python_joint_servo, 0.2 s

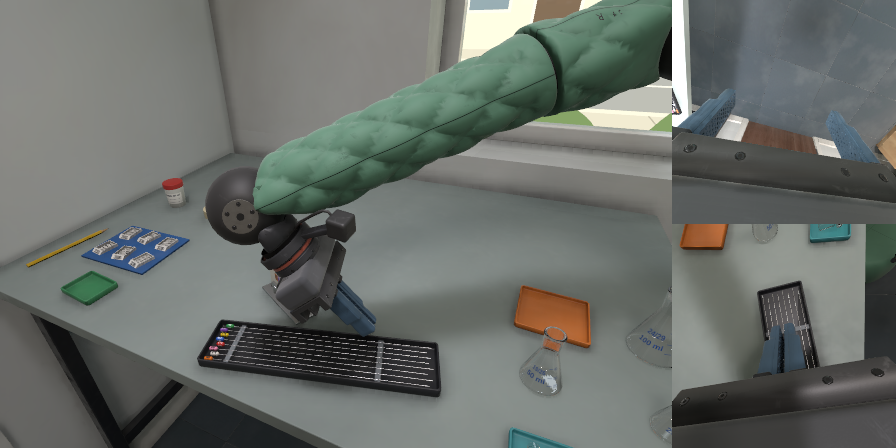R joints 109 47 -127 82 118 -107 18, 759 -452 81, -63 -12 -77, -17 99 -1, 4. L joints 104 25 -86 101 104 -97 78, 713 -44 299, 0 0 -100, 0 100 0, 110. Torso joints 544. Camera 660 -105 435, 31 -81 -50, -94 -34 -3
right.servo_j([1.895, 0.820, -2.215, 1.438, 2.062, -1.868, 0.318])
right.gripper.move(0.004)
left.servo_j([1.819, 0.428, -1.495, 1.762, 1.820, -1.700, 1.360])
left.gripper.move(0.110)
torso.move(0.544)

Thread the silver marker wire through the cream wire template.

right.servo_j([1.894, 0.818, -2.214, 1.436, 2.063, -1.870, 0.318])
right.gripper.move(0.007)
left.servo_j([1.819, 0.428, -1.495, 1.761, 1.819, -1.699, 1.359])
